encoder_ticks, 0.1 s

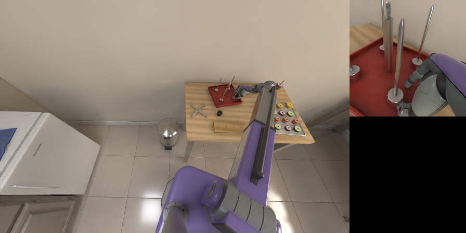R joints 12 79 302 47 -80 -52, 815 -7 33, -32 37 -87, 76 65 0, 12, tips 12 24 122, 15 68 123, 7 36 87, -9 32 78, -18 33 70. Torso joints 706. Base. Camera 21 195 810, 49 19 -85, 36 -93 0
2188,2952,302,2578,1143,1459,12,12,24,122,15,68,123,7,36,87,-9,32,78,-18,33,70,706,0,0,2048

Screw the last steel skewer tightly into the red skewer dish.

2183,2950,292,2580,1149,1461,13,15,25,122,15,69,123,7,36,87,-9,32,78,-18,32,70,706,0,0,2048
